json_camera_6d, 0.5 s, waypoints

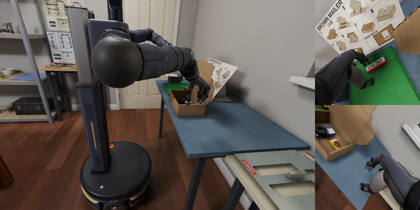R 169 -17 666, -6 89 44, 88 -16 44, 46, tips 15 16 124, 23 78 125, 7 78 125, -10 40 66, -21 39 60. L 234 -215 1212, -7 89 44, -94 9 -32, 44, tips 15 -17 124, 24 -76 125, 6 -76 125, -10 -40 66, -21 -38 59. Base. Camera 1182, 6 -90 -44
{"right": {"position": [0.169, -0.017, 0.666], "rotation": [-0.462, -0.419, 0.782, 0.885, -0.156, 0.439], "gripper": 0.046, "thumb": [0.015, 0.016, 0.124], "index": [0.023, 0.078, 0.125], "middle": [0.007, 0.078, 0.125], "ring": [-0.010, 0.040, 0.066], "little": [-0.021, 0.039, 0.060]}, "left": {"position": [0.234, -0.215, 1.212], "rotation": [0.321, 0.439, -0.839, -0.945, 0.086, -0.316], "gripper": 0.044, "thumb": [0.015, -0.017, 0.124], "index": [0.024, -0.076, 0.125], "middle": [0.006, -0.076, 0.125], "ring": [-0.010, -0.040, 0.066], "little": [-0.021, -0.038, 0.059]}, "base": [0.000, 0.000, 0.000]}

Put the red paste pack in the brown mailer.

{"right": {"position": [0.169, -0.017, 0.666], "rotation": [-0.462, -0.419, 0.782, 0.885, -0.155, 0.440], "gripper": 0.046, "thumb": [0.015, 0.016, 0.124], "index": [0.023, 0.078, 0.125], "middle": [0.007, 0.078, 0.125], "ring": [-0.010, 0.040, 0.066], "little": [-0.021, 0.039, 0.060]}, "left": {"position": [0.276, -0.227, 1.241], "rotation": [0.337, 0.437, -0.834, -0.940, 0.104, -0.326], "gripper": 0.044, "thumb": [0.015, -0.017, 0.124], "index": [0.024, -0.076, 0.125], "middle": [0.006, -0.076, 0.125], "ring": [-0.010, -0.040, 0.066], "little": [-0.021, -0.039, 0.059]}, "base": [0.000, 0.000, 0.000]}
